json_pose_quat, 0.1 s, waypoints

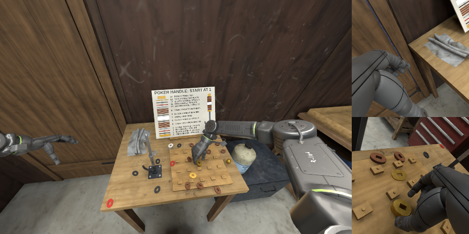R 453 -213 37, -14 -2 -99, -35 94 3, 24, tips 12 14 105, 13 64 105, 5 37 63, -8 34 56, -18 33 50. L 521 370 201, -9 -33 -94, -97 26 0, 81, tips 13 10 103, 18 -89 104, 3 -90 105, -11 -90 102, -24 -88 86. Base. Camera 138 -17 623, 76 -16 -62, -21 -98 0
{"right": {"position": [0.453, -0.213, 0.037], "rotation": [0.071, 0.176, -0.982, -0.003], "gripper": 0.024, "thumb": [0.012, 0.014, 0.105], "index": [0.013, 0.064, 0.105], "middle": [0.005, 0.037, 0.063], "ring": [-0.008, 0.034, 0.056], "little": [-0.018, 0.033, 0.050]}, "left": {"position": [0.521, 0.370, 0.201], "rotation": [0.137, 0.601, -0.781, 0.104], "gripper": 0.081, "thumb": [0.013, 0.010, 0.103], "index": [0.018, -0.089, 0.104], "middle": [0.003, -0.090, 0.105], "ring": [-0.011, -0.090, 0.102], "little": [-0.024, -0.088, 0.086]}, "base": [0.000, 0.000, 0.000]}

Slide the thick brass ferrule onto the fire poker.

{"right": {"position": [0.451, -0.213, 0.024], "rotation": [0.070, 0.176, -0.982, -0.002], "thumb": [0.012, 0.014, 0.104], "index": [0.013, 0.065, 0.105], "middle": [0.005, 0.037, 0.062]}}
